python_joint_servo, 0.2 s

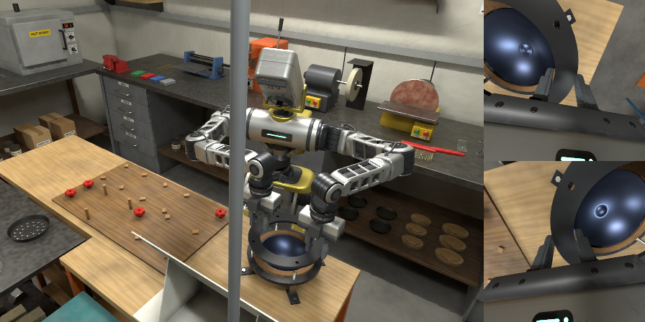R joints 94 -1 -79 68 -90 100 -98, 467 60 126, 0 2 -100, 23 97 2, 37. L joints 111 41 -106 82 -75 91 -156, 511 242 129, 0 1 -100, 25 97 1, 37. Torso joints 380. Base. Camera 1246 289 823, -81 -30 -51, -36 93 3
right.servo_j([1.642, -0.009, -1.385, 1.188, -1.567, 1.754, -1.708])
right.gripper.move(0.037)
left.servo_j([1.931, 0.721, -1.848, 1.434, -1.312, 1.581, -2.718])
left.gripper.move(0.037)
torso.move(0.380)
base.move(0.000, 0.000, 0.000)

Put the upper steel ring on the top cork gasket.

right.servo_j([1.639, -0.010, -1.390, 1.188, -1.566, 1.761, -1.699])
right.gripper.move(0.027)
left.servo_j([1.919, 0.718, -1.844, 1.425, -1.307, 1.575, -2.731])
left.gripper.move(0.027)
